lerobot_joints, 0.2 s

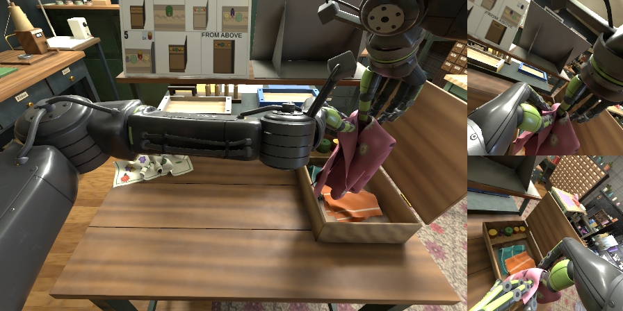R joints 139 39 -118 99 90 -99 102, 492 -255 325, 0 0 -100, 58 -81 0, 0, tips 12 33 123, 21 46 124, 7 48 126, -13 47 122, -28 49 109. L joints 99 5 -87 103 31 -64 153, 476 -210 312, 21 -89 -40, -97 -22 -1, 0, tips 15 -34 125, 21 -49 125, 6 -50 126, -12 -47 121, -28 -88 110. Torso joints 356. Base. Head 0 40. Camera 109 12 538, 76 -1 -65, 0 -100 1
{"right_j1.pos": 138.6, "right_j2.pos": 39.4, "right_j3.pos": -118.4, "right_j4.pos": 98.9, "right_j5.pos": 90.4, "right_j6.pos": -99.1, "right_j7.pos": 101.9, "right_grip.pos": 0, "right_thumb_x.pos": 12.0, "right_thumb_y.pos": 33.3, "right_thumb_z.pos": 123.0, "right_index_x.pos": 21.2, "right_index_y.pos": 46.3, "right_index_z.pos": 124.3, "right_middle_x.pos": 7.2, "right_middle_y.pos": 48.4, "right_middle_z.pos": 126.3, "right_ring_x.pos": -12.9, "right_ring_y.pos": 46.8, "right_ring_z.pos": 122.0, "right_little_x.pos": -27.9, "right_little_y.pos": 49.2, "right_little_z.pos": 109.4, "left_j1.pos": 98.6, "left_j2.pos": 5.0, "left_j3.pos": -87.2, "left_j4.pos": 103.4, "left_j5.pos": 30.7, "left_j6.pos": -63.7, "left_j7.pos": 152.8, "left_grip.pos": 0, "left_thumb_x.pos": 15.4, "left_thumb_y.pos": -34.1, "left_thumb_z.pos": 125.1, "left_index_x.pos": 20.7, "left_index_y.pos": -49.2, "left_index_z.pos": 125.3, "left_middle_x.pos": 6.3, "left_middle_y.pos": -49.7, "left_middle_z.pos": 126.4, "left_ring_x.pos": -12.4, "left_ring_y.pos": -46.7, "left_ring_z.pos": 121.2, "left_little_x.pos": -27.6, "left_little_y.pos": -87.6, "left_little_z.pos": 109.7, "t1.pos": 356.5, "forward.pos": 0.0, "left.pos": 0.0, "turn_left.pos": 0.0, "pan.pos": 0.0, "tilt.pos": 40.1}

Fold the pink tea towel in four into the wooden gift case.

{"right_j1.pos": 139.0, "right_j2.pos": 41.7, "right_j3.pos": -117.8, "right_j4.pos": 100.6, "right_j5.pos": 89.2, "right_j6.pos": -97.5, "right_j7.pos": 97.6, "right_grip.pos": 0, "right_thumb_x.pos": 18.3, "right_thumb_y.pos": 60.4, "right_thumb_z.pos": 112.0, "right_index_x.pos": 19.0, "right_index_y.pos": 31.6, "right_index_z.pos": 116.9, "right_middle_x.pos": 5.2, "right_middle_y.pos": 38.3, "right_middle_z.pos": 120.6, "right_ring_x.pos": -12.8, "right_ring_y.pos": 46.5, "right_ring_z.pos": 121.8, "right_little_x.pos": -27.8, "right_little_y.pos": 49.2, "right_little_z.pos": 109.4, "left_j1.pos": 98.7, "left_j2.pos": 5.2, "left_j3.pos": -87.1, "left_j4.pos": 102.6, "left_j5.pos": 31.9, "left_j6.pos": -61.2, "left_j7.pos": 150.8, "left_grip.pos": 0, "left_thumb_x.pos": 19.2, "left_thumb_y.pos": -66.3, "left_thumb_z.pos": 110.4, "left_index_x.pos": 18.7, "left_index_y.pos": -32.1, "left_index_z.pos": 117.6, "left_middle_x.pos": 5.1, "left_middle_y.pos": -38.9, "left_middle_z.pos": 121.0, "left_ring_x.pos": -12.4, "left_ring_y.pos": -46.6, "left_ring_z.pos": 121.1, "left_little_x.pos": -27.2, "left_little_y.pos": -88.8, "left_little_z.pos": 109.7, "t1.pos": 356.5, "forward.pos": -0.1, "left.pos": 0.0, "turn_left.pos": 0.0, "pan.pos": 0.0, "tilt.pos": 40.1}
